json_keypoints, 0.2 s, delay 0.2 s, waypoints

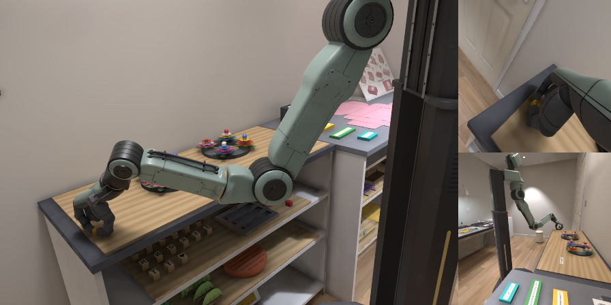R 729 52 9, 6 -3 -100, 89 -45 7, 3, tips 22 39 128, 24 71 130, 8 53 79, -14 49 71. Base. Camera 324 800 514, 6 -93 -37, -100 -4 -6
{"arm": {"points": [721.9, 55.8, 128.8, 718.6, 57.6, 8.3, 739.3, 47.1, 9.8], "thumb": [22.2, 39.3, 128.1], "index": [24.2, 70.6, 130.4], "middle": [8.3, 52.7, 78.6], "ring": [-13.6, 49.3, 70.9]}, "base": [0.0, 0.0, 0.000]}

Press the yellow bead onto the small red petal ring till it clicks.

{"arm": {"points": [719.0, 49.5, 152.7, 717.4, 50.7, 32.3, 735.1, 41.5, 33.6], "thumb": [23.2, 47.3, 124.8], "index": [25.3, 63.3, 126.7], "middle": [8.2, 53.2, 77.0], "ring": [-13.6, 50.2, 68.3]}, "base": [0.0, 0.0, 0.001]}
